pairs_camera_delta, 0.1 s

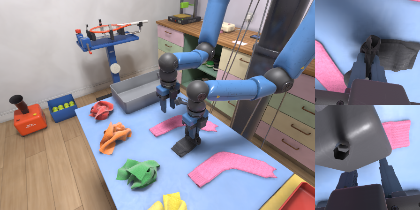R 49 11 804, 3 79 61, -83 37 -42, 40. L 155 122 731, 8 76 64, -84 40 -37, 11. Base. Camera 607, -3 -79 -62

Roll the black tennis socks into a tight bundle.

R: position x=+0 y=+0 z=+0 rotation rx=+0.0 ry=-0.1 rz=+0.0 | L: position x=-7 y=+2 z=-3 rotation rx=+3.7 ry=+2.5 rz=-5.8 grip=-5 | base forward=+0 left=+0 turn_left=+0.0
